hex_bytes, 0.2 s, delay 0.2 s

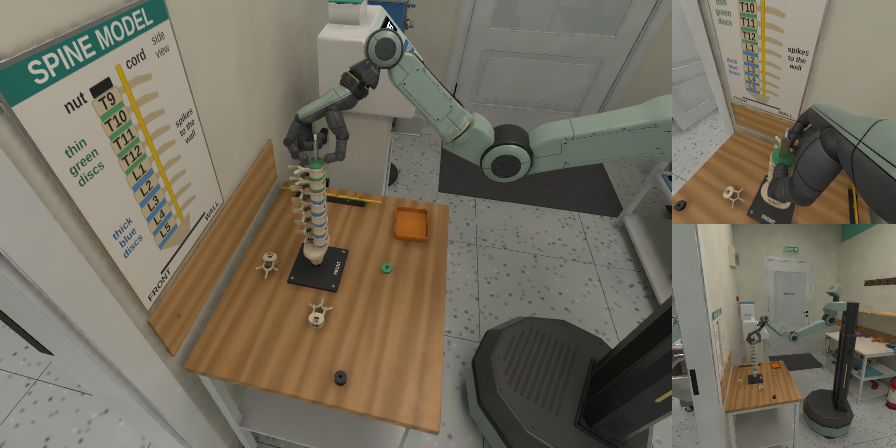R -46 469 654, -5 88 -46, -98 3 17, 18, tips 23 30 129, 23 82 131, 8 52 86, -13 49 76. Base. Camera 825, -1 71 71, 100 1 0

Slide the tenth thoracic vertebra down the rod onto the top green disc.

6E06F377181D81A796D8B800800800800800800800800800800800800800800800
